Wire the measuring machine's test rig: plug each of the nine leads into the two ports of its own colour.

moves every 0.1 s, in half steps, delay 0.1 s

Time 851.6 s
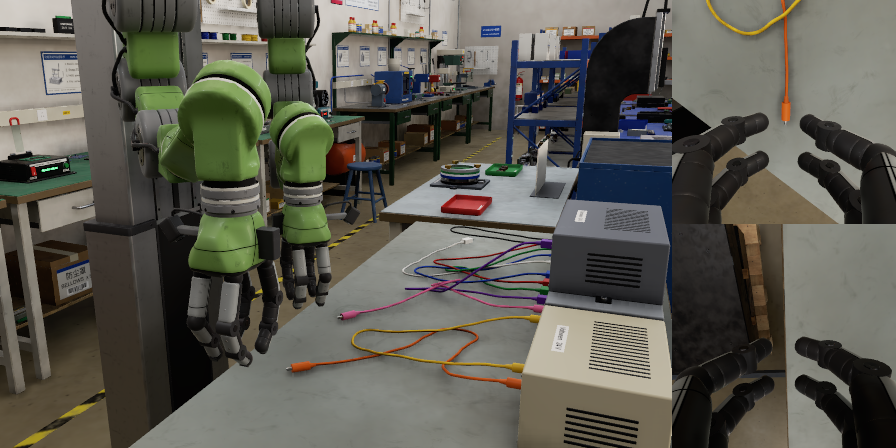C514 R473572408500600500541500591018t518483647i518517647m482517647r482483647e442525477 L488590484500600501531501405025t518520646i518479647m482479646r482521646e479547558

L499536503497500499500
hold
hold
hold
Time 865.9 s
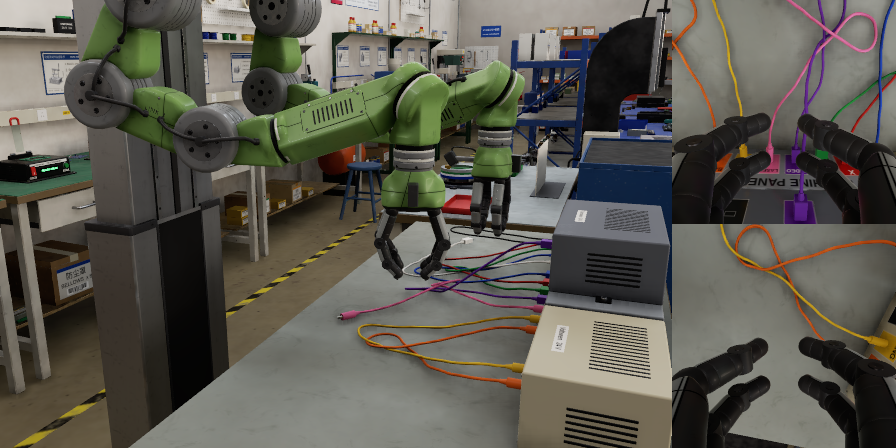C514 R529573479500600499599500484025t518480647i518520647m482520647r482479647e454525489 L572573538499600499542501591021t518518646i518481647m482481647r482519646e505527568

R490500597502540499500e489506518 L487500614
R473500594500540500500e479508516 L487500614
R464500594500540500500e474508514 L487498614502500499500
R457502593502540499500e473508513 L485498615
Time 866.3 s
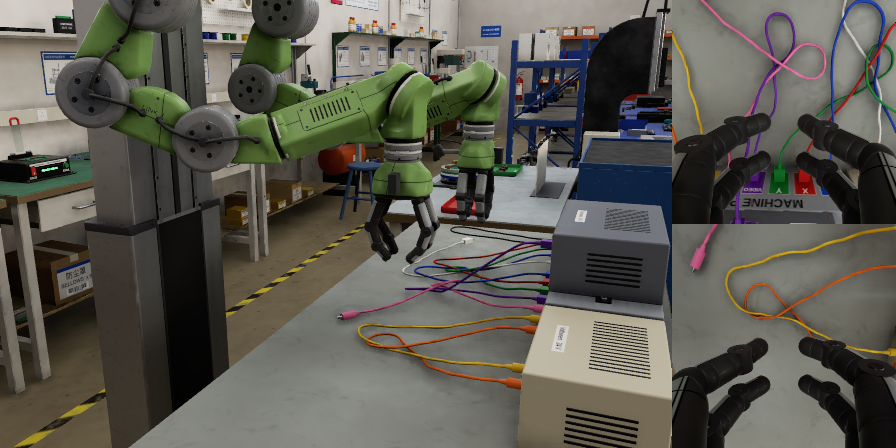C514 R526573499500600499590500456025t518480647i518520647m482520647r482479647e451526493 L570573561499600499542501591021t518518646i518481647m482481647r482519646e498529577

R457500593502540499500e476508509 L484496613e476486524
R456500591503540501500e482504508 L487498614e482484522
R458500590503540501500e486502509 L487498614502500499500e488496521
R458504590503540501500e491502509 L486500612e496508520
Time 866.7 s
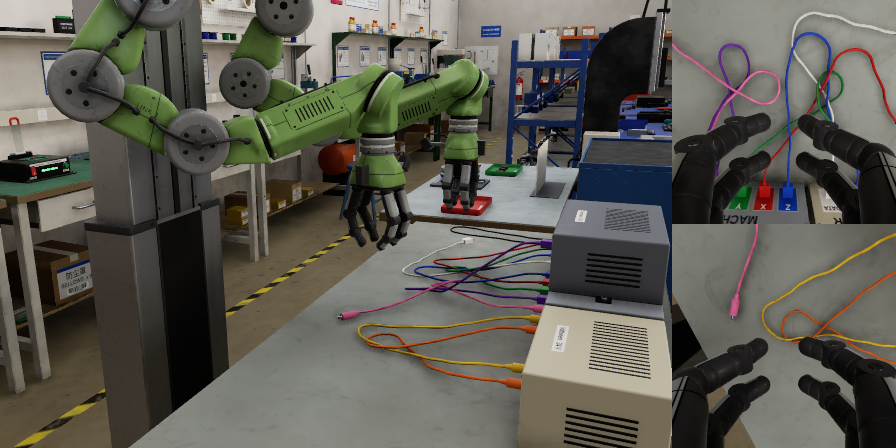C514 R517574518500600499574499433025t518480647i518520647m482520647r482479647e446527495 L567573585499600499542501591021t518518646i518481647m482481647r482519646e493528582

R460506589502538499500e493498510 L486496608
R463530577502534499500e495504509 L489498591
R471560560501526502500e496514506 L491498566
R482584533501516502500 L494498534
